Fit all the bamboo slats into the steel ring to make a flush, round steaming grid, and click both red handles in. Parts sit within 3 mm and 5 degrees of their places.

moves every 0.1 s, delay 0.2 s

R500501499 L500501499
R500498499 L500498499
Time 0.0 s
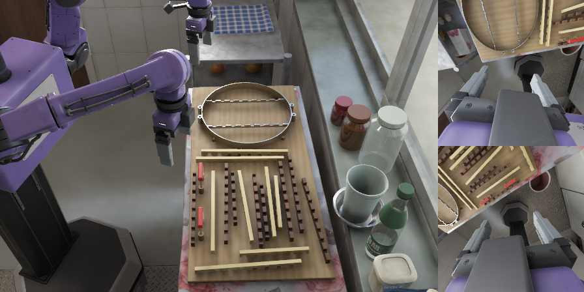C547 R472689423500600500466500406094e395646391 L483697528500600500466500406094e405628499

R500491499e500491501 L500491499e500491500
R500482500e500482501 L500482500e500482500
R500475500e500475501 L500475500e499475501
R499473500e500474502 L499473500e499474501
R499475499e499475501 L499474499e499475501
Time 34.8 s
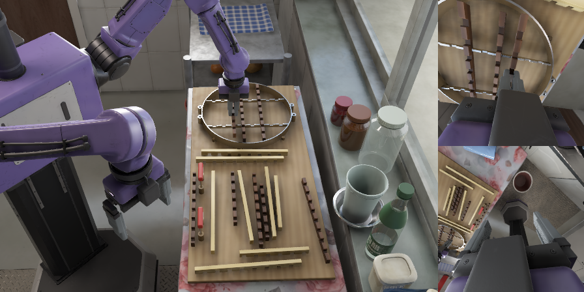C547 R462675366500600500432500427094e378633365 L507756525499600500400499497008e471627505

hold
L501505499
L501510498501501500500
L500512498
L500512498
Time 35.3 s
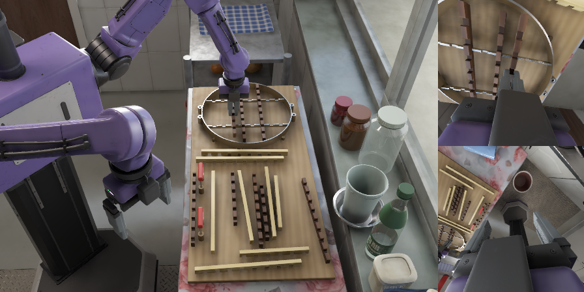C547 R462675367500600500432500427094e378633365 L507756525499600500400499497008e471627506

L499511498
L500510498
L500507498
hold
hold
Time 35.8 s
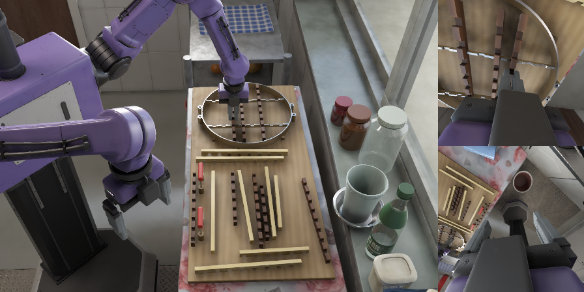C547 R461675366500600500432500427094e378633365 L507761525499600500400499498008e474631507

hold
L500502499500500500510
L500502499500500500508
L501501499
hold
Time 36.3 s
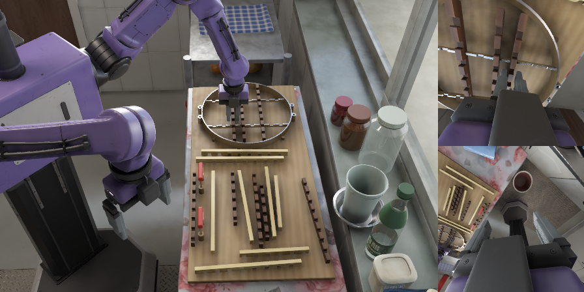C547 R462675366500600500432500427094e378633365 L507762525499600500400499498016e474631507

L500498498
L500495498
L500491498
L500488498
L500487497
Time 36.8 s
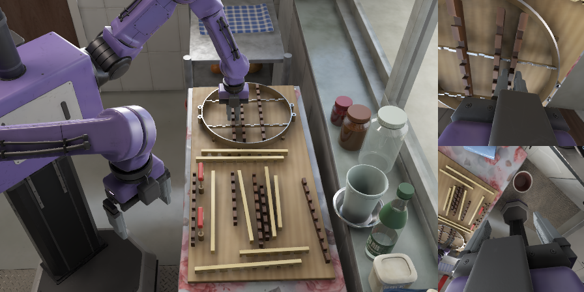C547 R462675366500600500432500427094e378633365 L507760525500600500400500498016e473630506

L500490490
L500493480
L500495466
L500496454
L500497444e499497470
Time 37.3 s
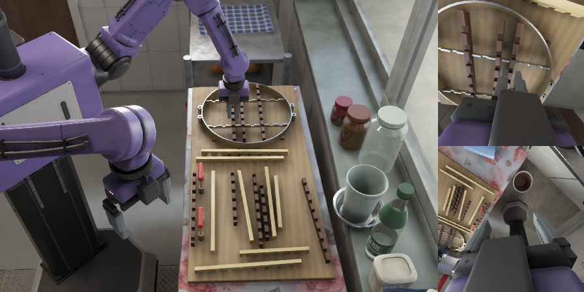C547 R462675367500600500432500427094e378633365 L507756520500600500400500498016e471626502

L500498438e498498466
L500500436e497500465
L500501435e496502467
L500502436e496503467
L500503436e495504467
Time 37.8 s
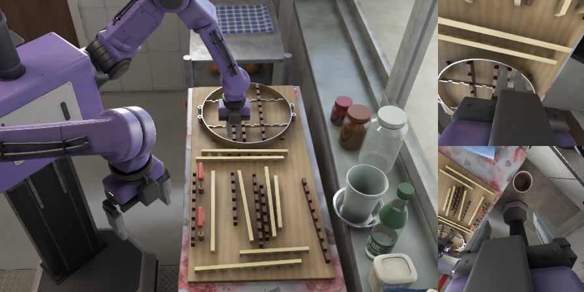C547 R461675366500600500432500427094e378633365 L507755493500600501400500497016e469625483

L500505438e494506466
L500506439
L500508440
L500508440499500499500
L500508444
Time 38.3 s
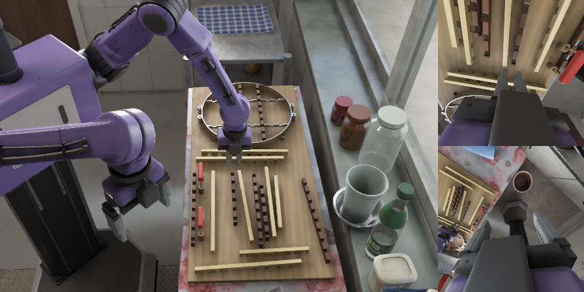C547 R462675366500600500432500427094e378633366 L507756467500600501400500498016e466628470

L499508451
L499508464
L500507477499500500500
L501504489
hold
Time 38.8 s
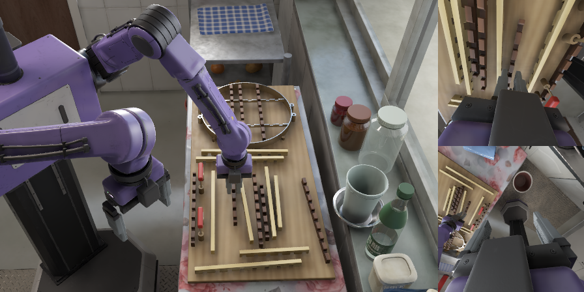C547 R462675366500600500432500427094e378633367 L506759445500600501400500497016e463634455

L500501499
hold
hold
hold
hold
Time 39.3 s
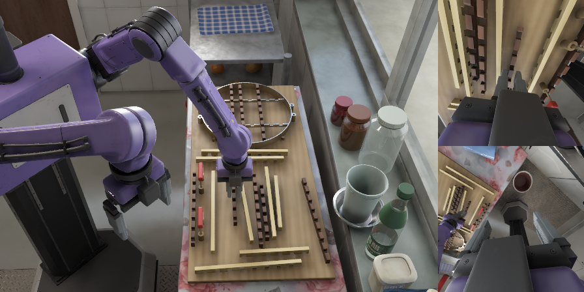C547 R462675366500600500432500427094e378633367 L506760444500600500400500497016e463634455

L500501501
hold
hold
hold
L499504500
L499508500
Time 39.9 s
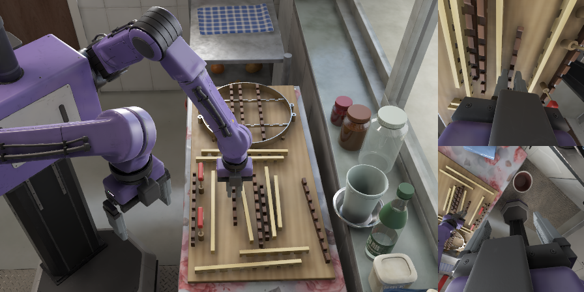C547 R462675366500600500432500427094e378633367 L506760444500600500400500497016e463634455

L499512500
L500514500
L500511500
hold
hold
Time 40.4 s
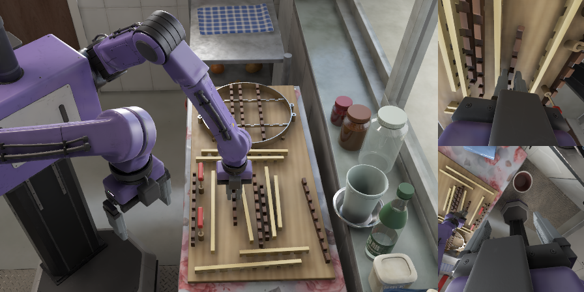C547 R462675366500600500432500427094e378633367 L506764444500600500400500497016e465637455

hold
L499501499500500500483
L500501499
hold
hold
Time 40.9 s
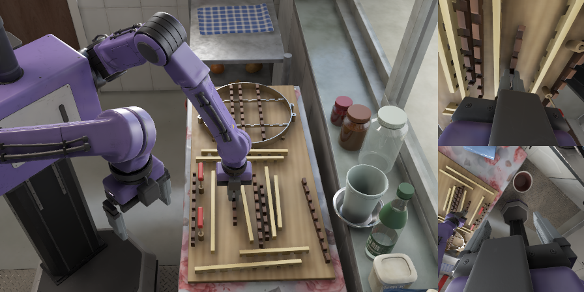C547 R462675366500600500432500427094e378633367 L506764444500600500400500497008e465637455

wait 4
L500491500
L499481502e488486502
L497477513e488481508
L494482527
L492488545
